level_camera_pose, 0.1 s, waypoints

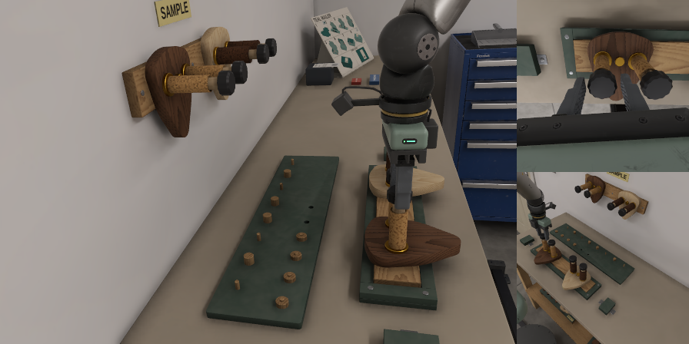R 189 330 593, 0 100 0, 15 0 99, 47. Base. Camera 482, -4 42 91, 100 9 0
R547583398500600500515500599047 B500500500

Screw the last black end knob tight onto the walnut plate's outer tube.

R547582398500600500472500596047
